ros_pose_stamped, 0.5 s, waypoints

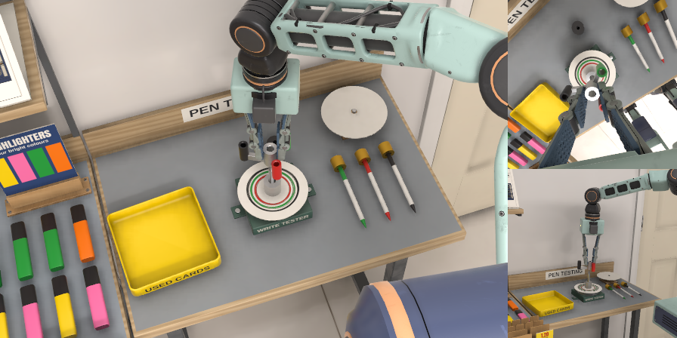R 542 170 171, 0 0 -100, -31 -95 0, 21. Base. Camera -150 302 1159, 55 -8 -83, -23 -97 -6
pose: {position: {x: 0.5422, y: 0.1697, z: 0.1708}, orientation: {x: 0.988, y: -0.156, z: 0.001, w: 0.000}}
gripper: {position: 0.0214}
base: {forward: 0.0000, left: 0.0000, turn_left: 0.000}

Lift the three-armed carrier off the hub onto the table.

pose: {position: {x: 0.4870, y: 0.1729, z: 0.1634}, orientation: {x: 0.988, y: -0.156, z: 0.001, w: 0.000}}
gripper: {position: 0.0142}
